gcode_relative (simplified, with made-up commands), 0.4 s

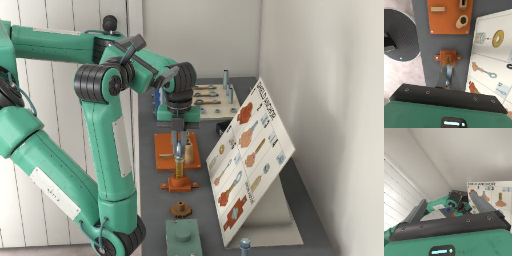R 415 -362 455, 75 65 -7, 57 -71 -42, 110. L 537 -207 118, -1 0 -100, 89 -46 0, 10. Camera -7 -1615 951, 34 82 -45, 92 -38 0

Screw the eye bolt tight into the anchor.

T2 G91 G1 X0.0 Y-0.1 Z0.0 A0.0 B0.0 C-49.7 S0.0
